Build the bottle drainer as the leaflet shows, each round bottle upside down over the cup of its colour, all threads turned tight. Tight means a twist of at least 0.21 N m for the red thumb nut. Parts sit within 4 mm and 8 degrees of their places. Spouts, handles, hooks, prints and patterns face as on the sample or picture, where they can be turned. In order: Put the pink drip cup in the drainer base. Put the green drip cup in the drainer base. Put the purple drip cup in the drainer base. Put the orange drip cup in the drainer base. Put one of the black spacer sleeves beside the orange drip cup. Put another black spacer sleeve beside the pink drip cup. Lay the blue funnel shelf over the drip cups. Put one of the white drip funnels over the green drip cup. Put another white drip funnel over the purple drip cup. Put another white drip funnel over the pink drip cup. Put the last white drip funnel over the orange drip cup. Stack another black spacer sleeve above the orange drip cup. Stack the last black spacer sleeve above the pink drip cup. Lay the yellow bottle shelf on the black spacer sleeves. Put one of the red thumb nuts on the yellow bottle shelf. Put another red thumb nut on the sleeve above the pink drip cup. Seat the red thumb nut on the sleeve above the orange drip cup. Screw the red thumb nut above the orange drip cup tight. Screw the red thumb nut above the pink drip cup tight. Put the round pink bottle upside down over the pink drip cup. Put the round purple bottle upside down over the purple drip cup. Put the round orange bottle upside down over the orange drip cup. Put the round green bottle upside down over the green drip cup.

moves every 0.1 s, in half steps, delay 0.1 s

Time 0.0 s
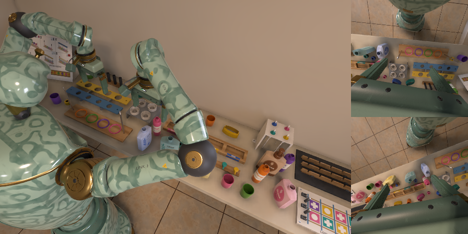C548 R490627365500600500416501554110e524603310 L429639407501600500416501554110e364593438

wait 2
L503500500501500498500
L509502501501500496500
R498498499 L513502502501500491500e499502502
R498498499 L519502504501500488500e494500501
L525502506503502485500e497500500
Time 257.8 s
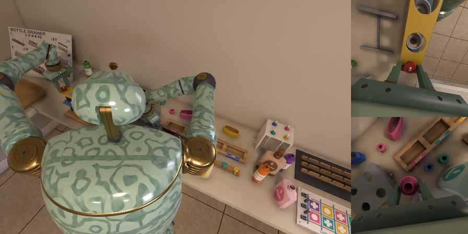C548 R493704419534591523558500418043e541624407 L368682451501600500456500410040e359620379

hold
R500486497 L501486498
R498468499500500503500 L504470498500500497500
R492444504500500510500 L515448496501500488500
R483426510501500520500 L530434492502500480528
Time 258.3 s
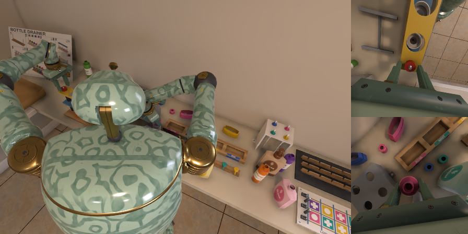C548 R493700419533591524558500418043e542622407 L368679451502600500456501410040e359619379

R468424517502500536500 L551440487503500465500
R458430521504500547500 L568450484501500454500
R454432526502502553500 L578454484501500447500
R453430528502502556500 L580454484503502443500
R450426528502500556500 L582450482503502443500
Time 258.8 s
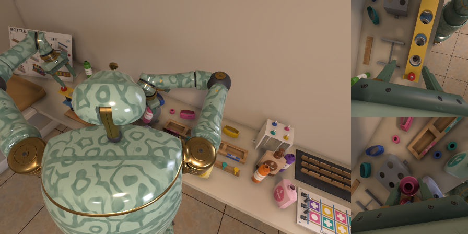C548 R484681424500597524554521418043e556620403 L383664448536593502459517410068e355617375

R449426527502500556500 L582448482502500442500
R451426527499500556500 L579448482502500442500e478530482
R451424527498500558500 L579446482503500441500e480530486
R451424527495498558500 L576444483503500441500e482534484
R451422524494496557500 L574444482503500441500
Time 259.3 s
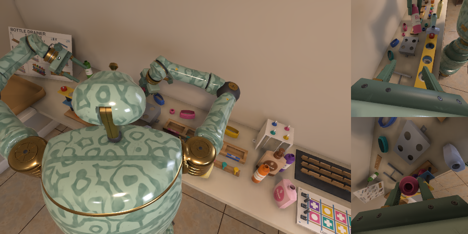C548 R470661431451584524536544418043e566629400 L404650443578563504473539412068e349625370

R451420524492496556500 L574444482502500442500
R451420524492496556500 L573444483502500442500
R458426521493496551500 L565448485503500448500
R466436517495498545500 L554454487502500455500
R475454511496498534500 L537468489502500467500
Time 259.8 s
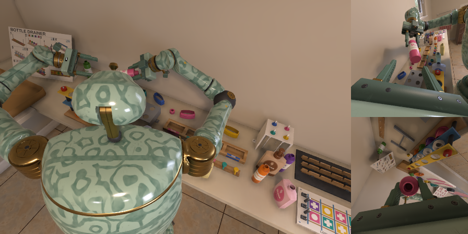C548 R458639438415551516514550415043e565641401 L423635439599517505496549413068e347635368

R483472507498498520500 L523482492501500478500
R490488500499500509500 L512492496501500488500
hold
L501498498
hold
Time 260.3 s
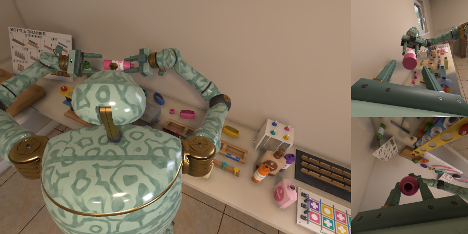C548 R454632440408536514506550414043e562646402 L429630437600499505505550414068e347640368

R500500500
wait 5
R498500499
R497500498
hold
hold
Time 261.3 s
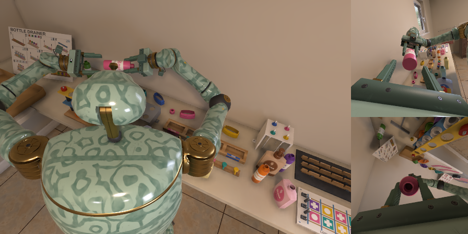C548 R454632440408536514506550414043e562646402 L429630437600499505505550414068e347640368

R501498498
hold
L511500498
L523502499
L540502499500502500500e511494515
L552502500
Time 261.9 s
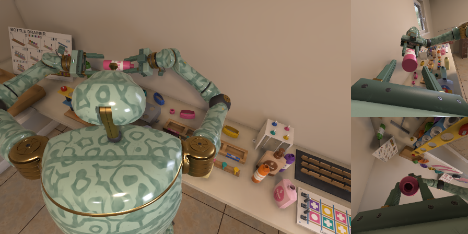C548 R454632440408536514506550414043e562646402 L432630437600499504505550414068e348640369

L546500501
L529500501
L513498499
L504498498
hold
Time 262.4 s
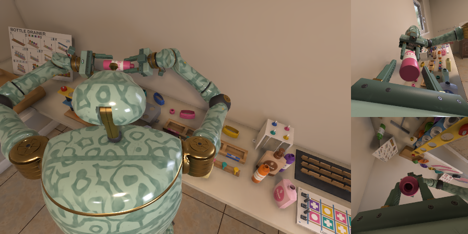C548 R454632440408536514506550414043e562646402 L441630438600499504504550414068e351640373

L501500498500500500471
hold
L498498499
L498498499
hold
hold
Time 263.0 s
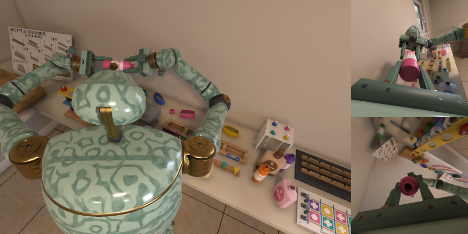C548 R454632440408536514506550414043e562646402 L441631438600499504504550414043e351640373

hold
hold
L498500499
hold
hold
hold
R501498498500498500519
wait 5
R516500499 L488500496499500502500
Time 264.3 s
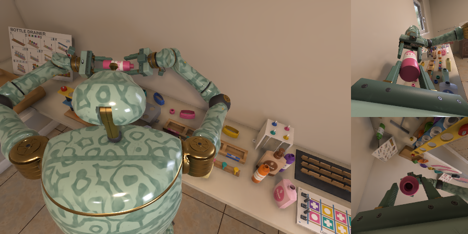C548 R454632440408536513507550414062e561646402 L441631438600499504504550414043e351640373

R534500500 L476502495498500506500
R560500501504500498500 L480508491496498517500
R580502501507498493500 L488516486492498529500
R583506500517492483500 L497524480487498540500
R573510501527488473500 L502528477485496548500
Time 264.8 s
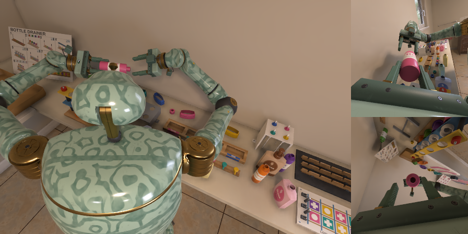C548 R466632440408537514508552415062e570647398 L437633436599511505499547412043e348636370

R569512500533484467500 L502530477485494553500
R572514499538482463500e518482488 L499532477485494553500e511432498
R575514502538482461500e531458478 L500530476485492553500
R575514502536480459500e538444471 L500530476486490554500
R577512498536476459500 L497528476486490554500
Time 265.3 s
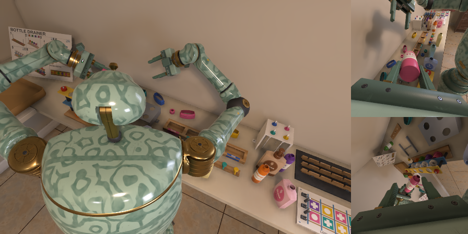C548 R486636441421559517538569438062e580639392 L437642430583556505486529405043e350619369

R577514498535474458500 L497528476486488554500
R576514500530474458500 L497526476489488553500
R574514499527472458500 L497524476491488555500
R574512499526468460500 L495522477492486553500
R576512500525468459500 L495522477492484553500
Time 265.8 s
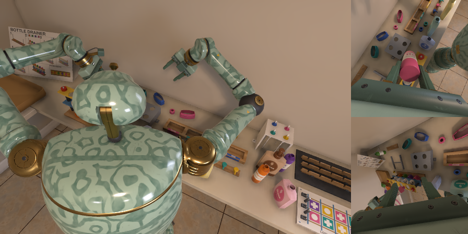C548 R507640442442579522574562474062e587629385 L436650424544590503487510401043e360602372

R578512501521466456500 L496520478494486550500
R576510500519464457500 L497516480495490541500e563452508
R576510500516464457500 L496510485496492529500
R574510499514464456500 L497504490497494518500
R570508498512466459500 L498502496
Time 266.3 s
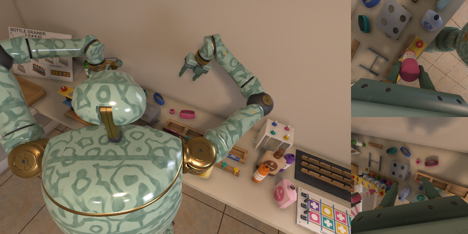C548 R528644442468592525595530512062e590622380 L435655419504600501497501400043e376589375

R560508498510470465500
R542506500506478475500
R526502501504488483500
R513500499503494492500
hold
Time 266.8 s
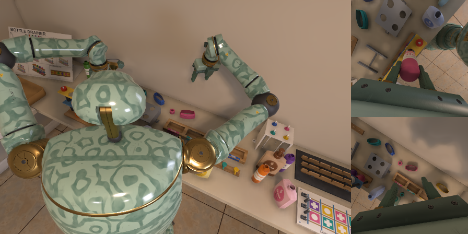C548 R542646443488595528593501536062e593619376 L434656418500600500498500400043e378588375

hold
L501498498502500501500
hold
hold
L498500499
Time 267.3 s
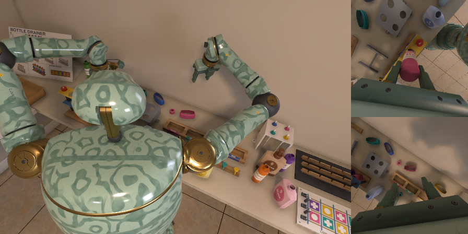C548 R542646443489595528593500537062e593619375 L435656418500600501498501400043e378588375

hold
hold
hold
L500514497497500500500
L501528496
L500536497
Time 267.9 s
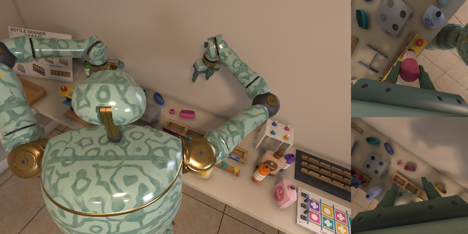C548 R542646443489595528593500537062e593619376 L434657418500600500498500400043e378588376

L500534500
L500526497
L500518497
hold
L500502500
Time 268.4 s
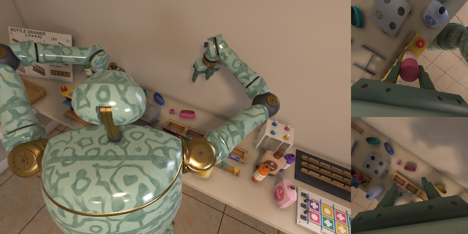C548 R542646443489595528593500537062e593619376 L434665418500600499498499400043e377592378

hold
hold
L501512498
L501526498
L498546499
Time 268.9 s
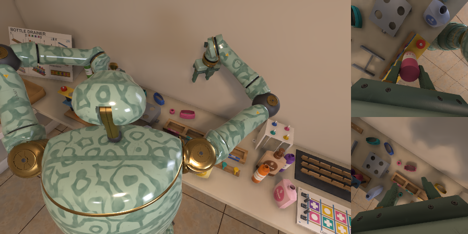C548 R542646443489595528593500537062e593619376 L435667418500600499498499400043e378593379

L498558499
L498552499
L501534498
L501514498
hold
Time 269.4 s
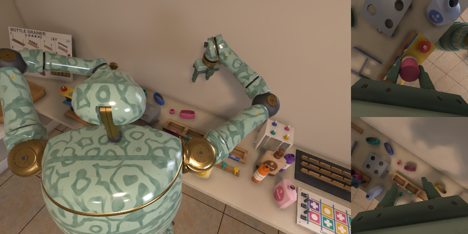C548 R542646443489595528593500537062e593619376 L434679418500600499499499400043e377598383

hold
L498504499
L500510500
L500512500
L498510499
L500506497
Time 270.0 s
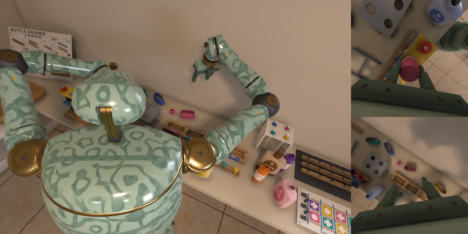C548 R542646443489595528593500537062e593619376 L434681418500600499498499400043e377600383

hold
hold
L500498500
L500498500500500500515
hold
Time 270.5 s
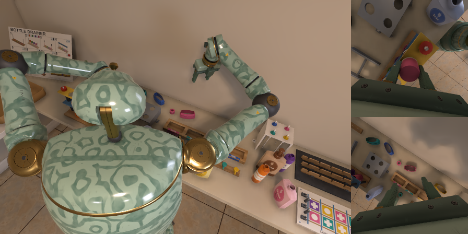C548 R542646443489595528593500537062e593619376 L434682418500600499499499400048e377600384

hold
hold
hold
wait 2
L498484499
L498466499
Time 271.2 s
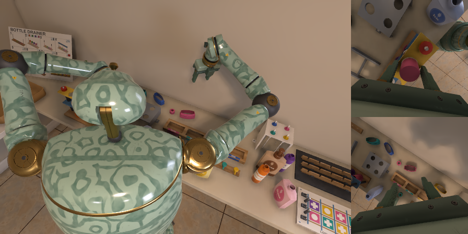C548 R542646443489595528593500537062e593619376 L434682418500600499499499400058e377600384

L496436499
L489410502e494456467
L464402506e482456456
L434406510
L404432515
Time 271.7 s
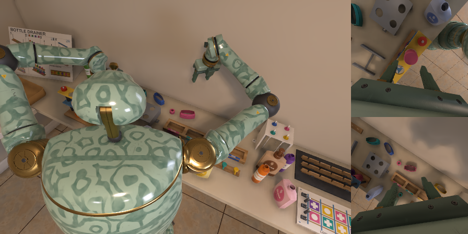C548 R542646443489595528593500537062e593619376 L431664419500600500498500400058e375592376

L386458519e439512459
L374474521e436528466
L372480522e442532468
L373480520e450534474
L374480521499498502500e459530475
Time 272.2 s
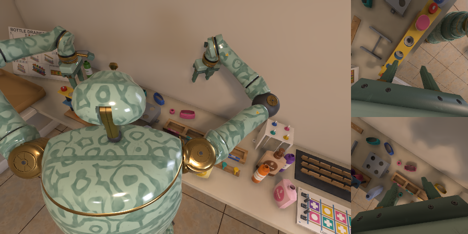C548 R542646443489595528593500537062e593619376 L401651424501600500498500400058e359594365

L383484520e470526484
L397486517e481518489
L426490511e488514496
L454494506e493512500
L478498504e496510502
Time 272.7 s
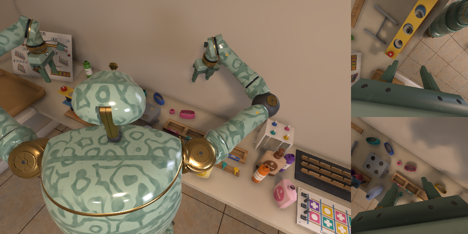C548 R542646443489595528593500537062e593619376 L373646428502600499499499400058e352601360

Le499504502
hold
hold
hold
hold
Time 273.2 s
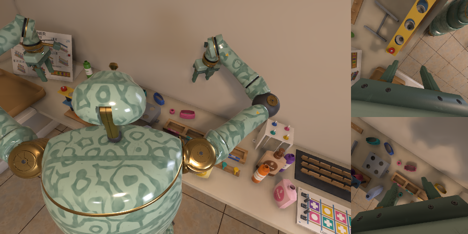C548 R542646443489595528593500537062e593619376 L370646429501600499499499400058e351602361

B498499498
B491495493
B482489486
B473483479
B465479473
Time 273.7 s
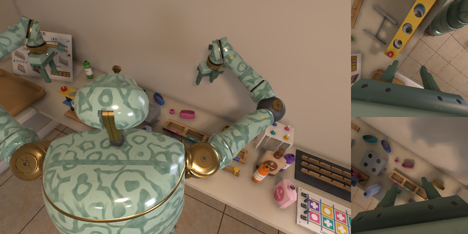C548 R549646436490595528594500534062e597619369 L377647427501600499496499400058e355602359

B459476469
L501498496 B457474467
B456474466
B457475467
B460477470
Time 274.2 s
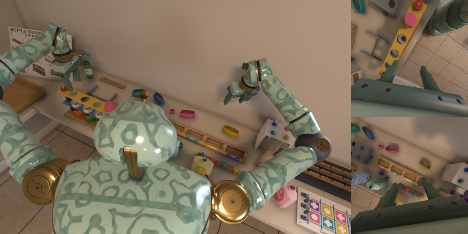C548 R579646403493595529597500522062e616619333 L407646415501600499484499401058e375602351

B466480474
B473484479
B482489486
B492495493
hold
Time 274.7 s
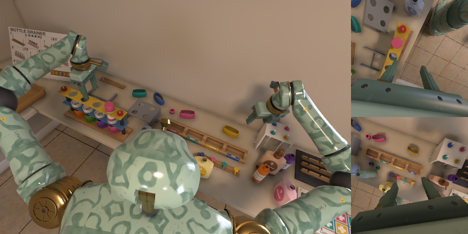C548 R595645379495595530599500515062e628619303 L425646405501600499476499403058e390602344

hold
hold
hold
R513504495499506502500
R525512496496514502500
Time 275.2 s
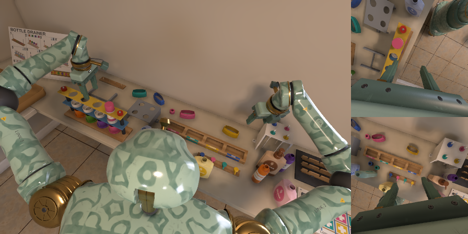C548 R595646379495595530599500514062e629619303 L425646406501600499476499403058e390602344

R548526495492528504500
R570536491490540507500
R586542485487548511500
R595546484486552510500
R599550485484554508500
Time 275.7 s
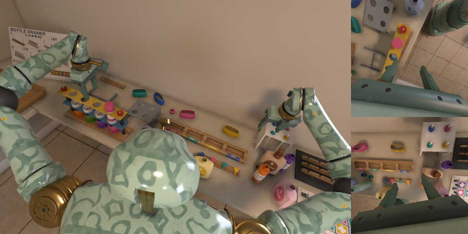C548 R613655378497598522598507480062e631623299 L425646406501600499476499403058e390602343

R598550486485556507500
R599548485487556505500
R598548484488556504500
R598552486486556502500
R595558487487556501500
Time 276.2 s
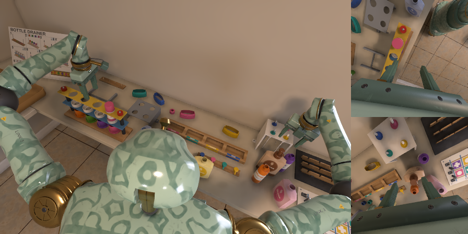C548 R640668374499600509573507432062e632627298 L424646406501600499476499403058e390602343

R581566489488548499500
R560570491490534500500
R532558496496520499500
R513540499
R503518500
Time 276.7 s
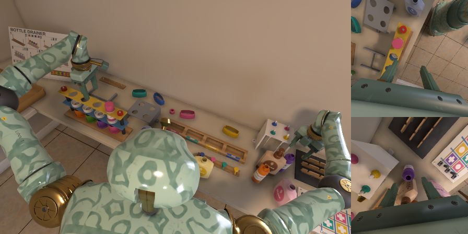C548 R656685373499600500547501412062e630633305 L425646406501600499476499403058e390602343

hold
hold
R500498500500500500500
hold
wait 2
R496508502
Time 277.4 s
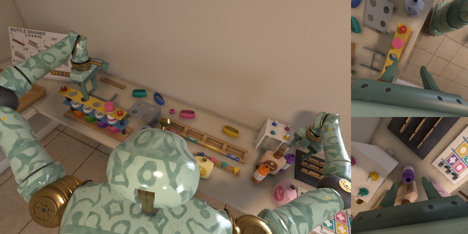C548 R656687373499600501547501412062e630634305 L424646406501600499476499403058e390602343

R495520504
R495534504
R496548502
R499554502
R500552500
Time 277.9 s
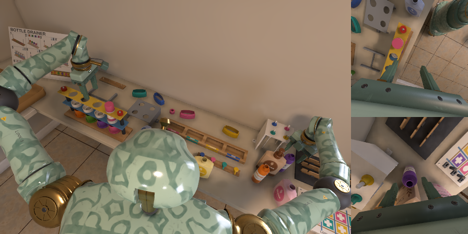C548 R655696374499600500547501412062e630637305 L424646406501600499476499403058e390602343

R498540499
R498526499
hold
R501502498
hold
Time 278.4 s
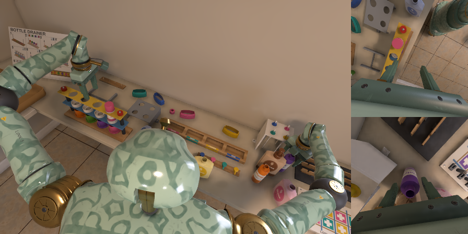C548 R655704374499600501547501412062e629641306 L424646406501600499476499403058e390602343

R500500500500500500477
hold
hold
hold
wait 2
R501484498 L511500498499500494510
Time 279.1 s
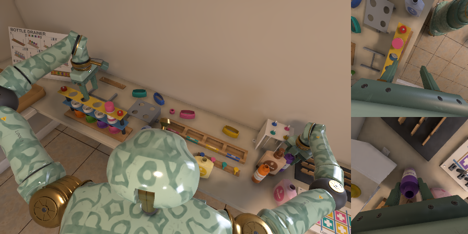C548 R655704374499600501547501412043e629641306 L424646406501600499476499403058e390602343

R501466498 L528500495498500486500
R498438499 L550502492495498472500
R498414499 L571502489492498460500
R498392499 L587502488489498450500
R498382499 L598500486489498443500
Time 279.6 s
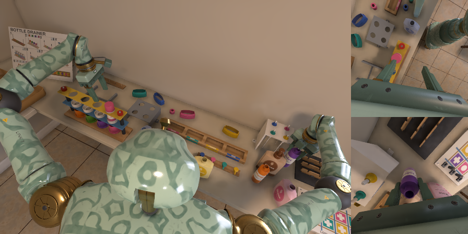C548 R655688374500600501547501412043e630636305 L437647404524597494477500403068e389606345

R498376499 L603498487488498440500
R493378500499498502500 L601496486488498440500
R475386504503492507500 L601496486488496440500
R451400510507486515500 L600494487488496440500
R419432514509478526500 L600492487487498442500e502546514
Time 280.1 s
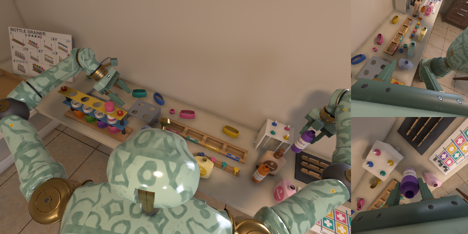C548 R652656374496600503550504414043e627621308 L465646401570570486479502402068e387619349

R391460518513470534500 L598492486487498442500
R378482523517466539500 L597492488488498440500
R371494523519466543500 L593490490488498440500
R369500522521466542500 L583490490488498445500
R369498522524466542500 L573492491489498453500
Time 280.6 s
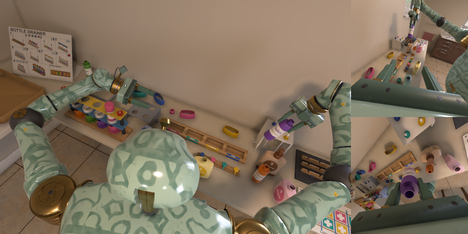C548 R621648379462592509567534434043e627621307 L491643398596522482481501402068e390634354

R370496520527468541500 L553494494493498465500
R370494520530470541500e504542501 L532496496496498478500
R369494522531472542500 L514498498
R369494522533476540500 L502500497500500497500
R369494522535478540500
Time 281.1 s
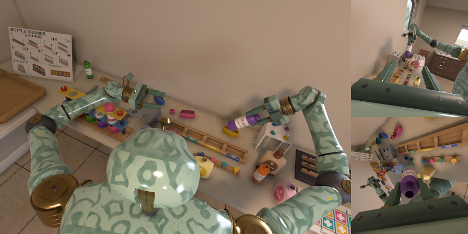C548 R586647384429569514562571468043e628632307 L501642397598499482482501402068e395646357

R372492522538478539500
R374492521540482541500
R374490521541486539500
R374490521541488539500
R377490521541490539500
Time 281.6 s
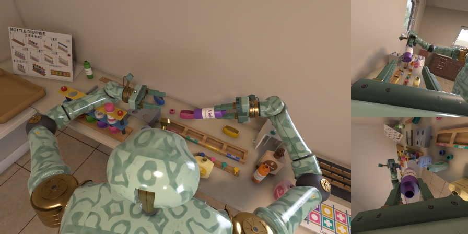C548 R551645390407533517535593508043e624647313 L501642397598499482482500402068e395646357

R390492520539494535500
R405492516534496532500
R433494508525496523500
R459498505514498515500
R483498503507500507500
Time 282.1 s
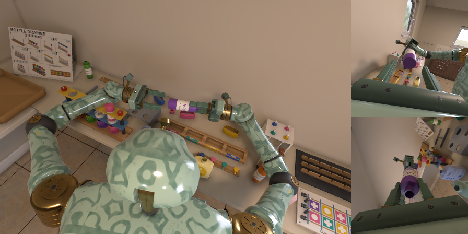C548 R526643393401502515507593537043e612664322 L501642397598499482482500402068e395646357

hold
hold
R498500499
hold
hold
hold
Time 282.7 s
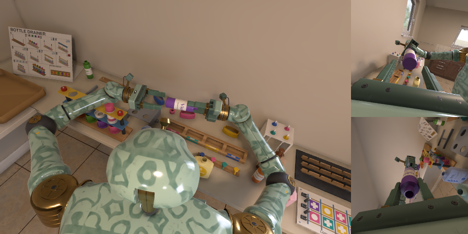C548 R525643394401499516506592538043e610666323 L501642397598499482482500402068e395646357

L511498495
L522498493
L540498489
L550500489e526496519
Re504494501 L544500490
